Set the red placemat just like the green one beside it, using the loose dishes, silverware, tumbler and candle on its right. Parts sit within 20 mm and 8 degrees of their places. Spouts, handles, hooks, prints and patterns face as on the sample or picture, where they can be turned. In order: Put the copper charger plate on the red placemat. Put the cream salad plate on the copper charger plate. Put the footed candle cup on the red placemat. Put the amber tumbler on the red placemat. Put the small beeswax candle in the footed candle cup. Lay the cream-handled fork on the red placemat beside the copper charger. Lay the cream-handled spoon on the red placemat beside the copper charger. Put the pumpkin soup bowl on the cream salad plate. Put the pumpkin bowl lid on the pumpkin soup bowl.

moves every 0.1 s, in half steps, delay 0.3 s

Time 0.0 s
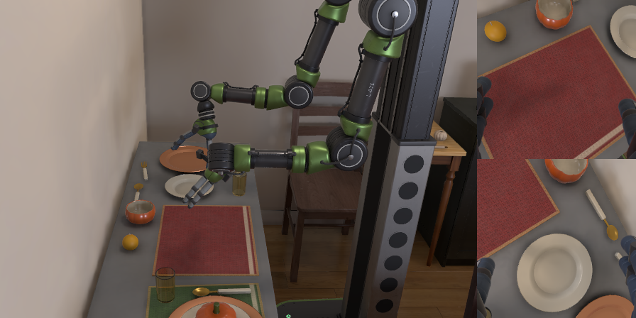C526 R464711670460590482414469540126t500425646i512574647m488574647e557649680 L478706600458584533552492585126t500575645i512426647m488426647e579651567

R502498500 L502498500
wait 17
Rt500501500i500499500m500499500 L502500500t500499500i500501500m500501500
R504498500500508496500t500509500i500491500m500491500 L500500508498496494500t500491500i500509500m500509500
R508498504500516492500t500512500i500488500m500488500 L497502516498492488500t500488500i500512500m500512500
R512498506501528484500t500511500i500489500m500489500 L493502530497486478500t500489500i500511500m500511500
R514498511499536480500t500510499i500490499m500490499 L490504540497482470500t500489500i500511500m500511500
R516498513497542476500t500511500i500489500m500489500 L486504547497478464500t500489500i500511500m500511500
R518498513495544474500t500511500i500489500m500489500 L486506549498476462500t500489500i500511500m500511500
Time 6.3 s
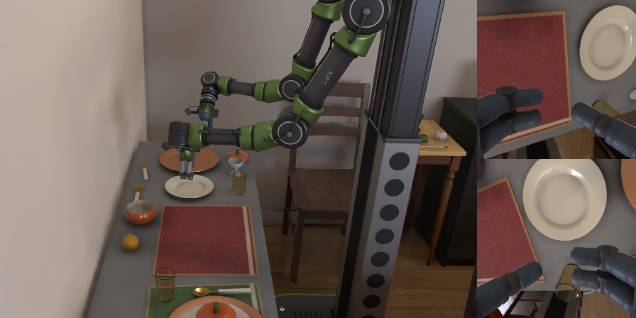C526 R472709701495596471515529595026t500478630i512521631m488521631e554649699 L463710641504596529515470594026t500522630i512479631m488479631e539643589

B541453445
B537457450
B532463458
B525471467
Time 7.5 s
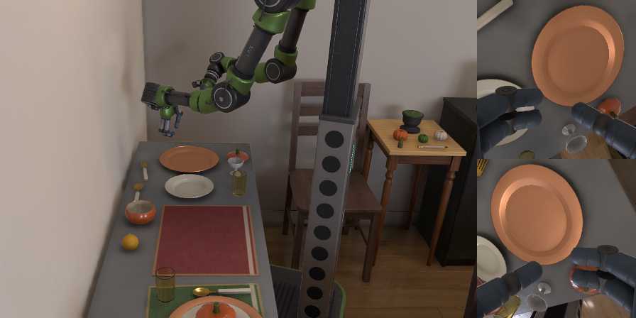C526 R468710777487596474543529586026t500478630i512521631m488521631e547649749 L441710723513596526543471585026t500522630i512479631m488479631e499644649

hold
hold
hold
hold
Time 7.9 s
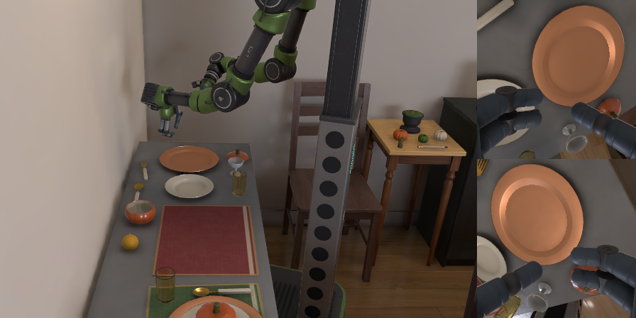C526 R468710778487596473543529586026t500478630i512521631m488521631e546649749 L441710724513596526543471585026t500522630i512479631m488479631e498643649

hold
hold
hold
R502504498 L502504498
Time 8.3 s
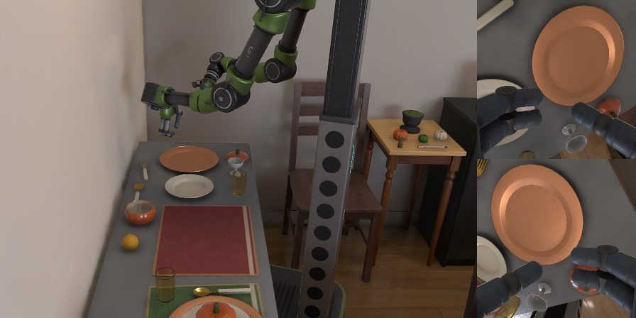C526 R468710777487596474543529586026t500478630i512521631m488521631e546649749 L441710723513596526543471585026t500522630i512479631m488479631e498643649

R502516498e498518502 L502516498e498516502
R502534496e498536502 L502534496e498534502
R502552498e498550502 L502552498e496550502
R500564498e496556504 L500566498e494554504
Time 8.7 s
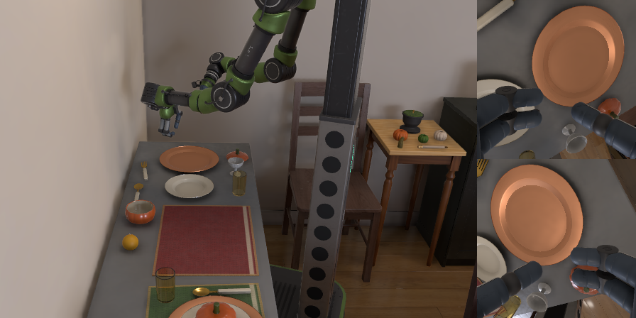C526 R468710778487596474543529586026t500478630i512521631m488521631e546649749 L441710724513596526543471585026t500522630i512479631m488479631e498643649

R500564498e496556504 L500564498e496556504
R502564498e498556502 L502564498e496556502
R502558498e498556502 L502556498e498556502
R502554498e498556502 L502554498e498556502
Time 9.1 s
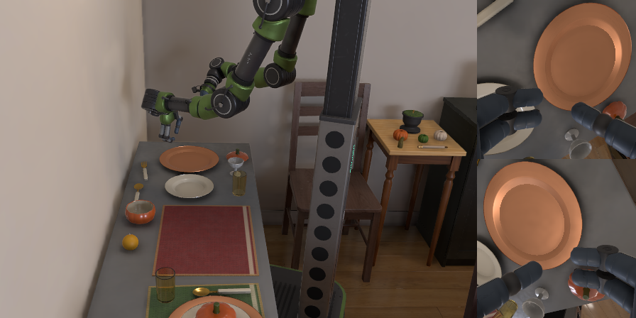C526 R468717777487596474543529586026t500478630i512521631m488521631e546655750 L441717724513596526543471585026t500522630i512479631m488479631e498649649

R502554498e498556502 L502554498e498556502
R502552498e498556502 L502554498e498556502
R502554498e498556502 L502554498e498556502
R502552498e498556502 L500552498e498556502
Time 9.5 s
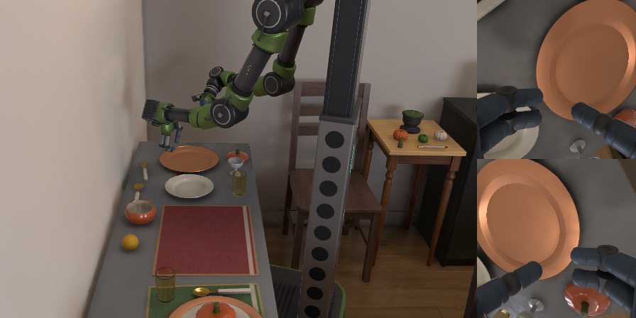C526 R468727778487596473543529586026t500478630i512521631m488521631e546664750 L441727724513596526543471585026t500522630i512479631m488479631e498658649

R502544498e500556500 L502544498e500556500
R500530498e500546500 L502532498e500546500
L502516498
hold
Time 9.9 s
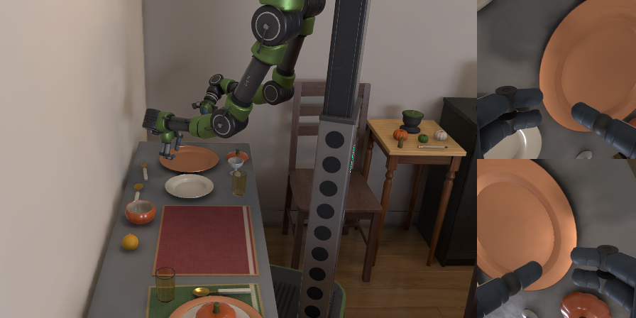C526 R468736778487596473543529586026t500478630i512521631m488521631e546673750 L441736724513596526543471585026t500522630i512479631m488479631e498667649

hold
R502500498
hold
hold
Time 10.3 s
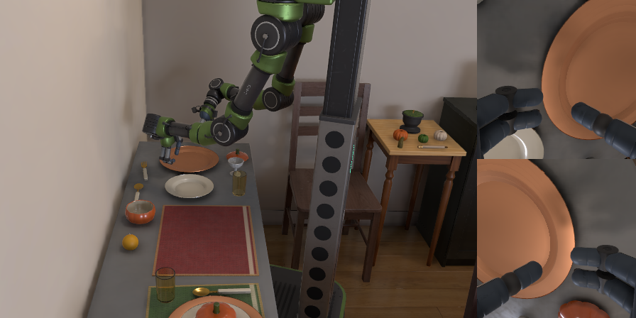C526 R468740778487596474543529586026t500478630i512521631m488521631e546679749 L441740724513596526543471585026t500522630i512479631m488479631e498673649

R500518502 L498516502
R500534504 L496534504
R500548504 L498548504
R500552502 L498552502
R500550500 L502548502
R500546496 L504544502
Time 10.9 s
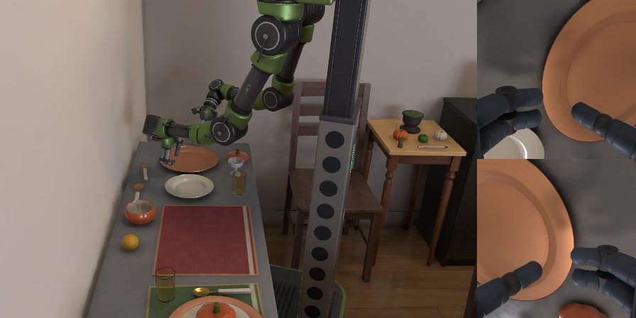C526 R468742778487596473543529586026t500478630i512521631m488521631e545679750 L441742724513596526543471585026t500522630i512479631m488479631e497673650

R496534490 L506532508
R493522482 L510520512
R491510480 L511510516
R493502480 L511504516
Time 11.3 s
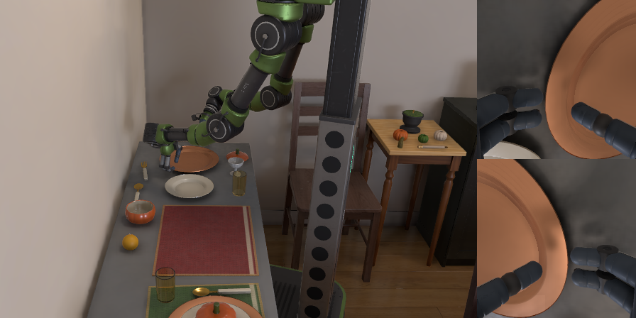C526 R468750778487596473543530586026t500478630i512521631m488521631e544678752 L441750725513596526543471585026t500522630i512479631m488479631e494671652

R495500484
Rm500498500
R498500492m500496500
Ri500497500m500495500
